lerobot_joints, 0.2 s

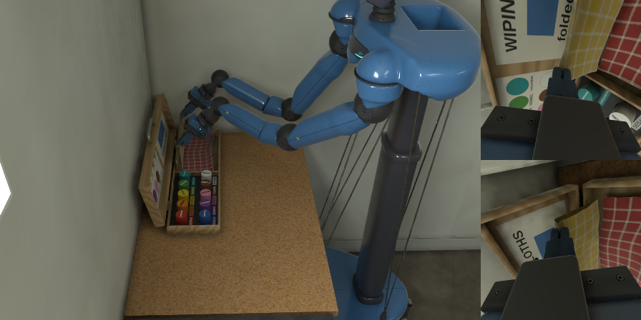R joints 21 23 89 16 -71 69, 686 -392 976, 69 0 -72, -72 0 -69, 2. L joints -41 43 54 -30 -65 -44, 686 -173 977, 69 0 -72, -72 0 -69, 2. Torso joints 711. Base. Camera 514 1512 2154, -3 -80 -60, -100 3 1
{"right_j1.pos": 21.4, "right_j2.pos": 23.0, "right_j3.pos": 88.7, "right_j4.pos": 15.6, "right_j5.pos": -70.6, "right_j6.pos": 68.8, "right_grip.pos": 2, "left_j1.pos": -40.8, "left_j2.pos": 43.3, "left_j3.pos": 53.8, "left_j4.pos": -30.4, "left_j5.pos": -64.6, "left_j6.pos": -43.8, "left_grip.pos": 2, "t1.pos": 710.6, "forward.pos": 0.0, "left.pos": 0.0, "turn_left.pos": 0.0}

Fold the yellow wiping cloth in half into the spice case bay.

{"right_j1.pos": 21.4, "right_j2.pos": 22.5, "right_j3.pos": 87.0, "right_j4.pos": 15.4, "right_j5.pos": -69.4, "right_j6.pos": 68.3, "right_grip.pos": 0, "left_j1.pos": -40.8, "left_j2.pos": 43.4, "left_j3.pos": 51.0, "left_j4.pos": -30.2, "left_j5.pos": -62.9, "left_j6.pos": -42.7, "left_grip.pos": 0, "t1.pos": 710.6, "forward.pos": 0.0, "left.pos": 0.0, "turn_left.pos": 0.0}
